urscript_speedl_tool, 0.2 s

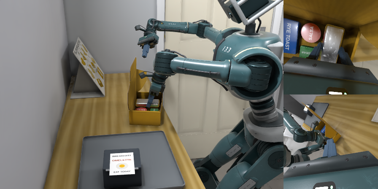R 10 387 1515, -22 64 -74, -75 38 55, 0. L 29 586 1346, -33 94 10, 11 -7 99, 56. Base. Camera 1425, -1 38 93, 100 1 0

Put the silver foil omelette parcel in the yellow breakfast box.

speedl(in_tool([0.000, 0.000, 0.000, 0.00, 0.00, 0.00]), a=5) # right
rq_move(255) # right
speedl(in_tool([-0.019, -0.001, 0.065, -0.01, 0.03, 0.01]), a=5) # left
rq_move(90) # left
set_base([0.000, 0.000, 0.00])
